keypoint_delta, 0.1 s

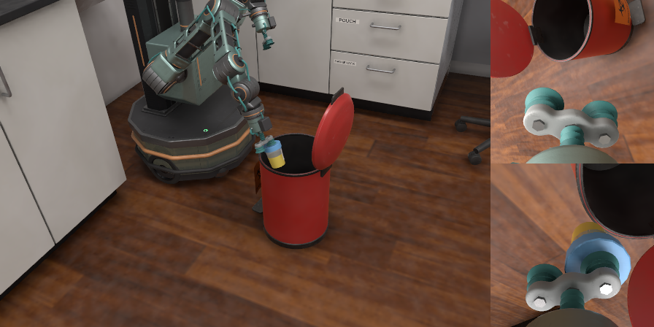R 5 824 1179, 27 93 -26, 73 -2 69, 0. L 35 665 1577, 24 78 -58, -23 63 75, 40. Camera 1279, -4 60 80, 100 7 0

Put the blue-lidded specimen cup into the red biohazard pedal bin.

R539486513479510523477511525 L500500500
